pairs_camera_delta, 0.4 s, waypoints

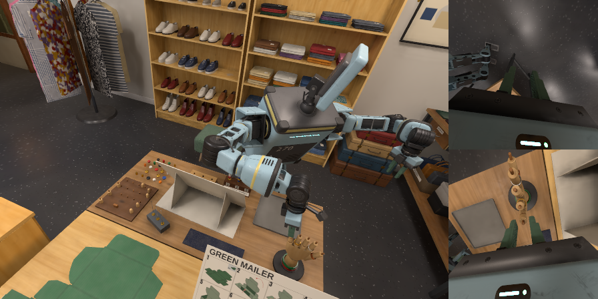R 249 296 801, 6 84 54, -41 52 -75, 25. L 819 113 1056, -10 80 60, 37 59 -72, 32. Base. Camera 1703, 10 -79 -60

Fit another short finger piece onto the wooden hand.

R: position x=-44 y=-17 z=-27 rotation rx=+0.9 ry=-2.2 rz=+0.9 | L: position x=+0 y=+0 z=+0 | base forward=+0 left=+0 turn_left=+0.0
